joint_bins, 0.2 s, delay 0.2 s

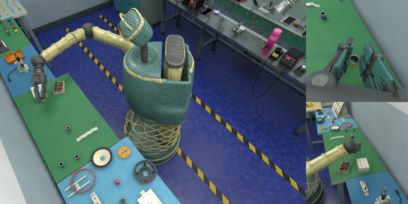R joints 90 30 95 96 131 50 -50, 732 160 916, -16 84 -52, 98 19 1, 22. Torso joints 443. Camera -47 938 1987, 3 -58 -81, -100 -5 1

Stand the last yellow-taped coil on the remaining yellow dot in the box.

139 150 115 152 110 107 160 42 128
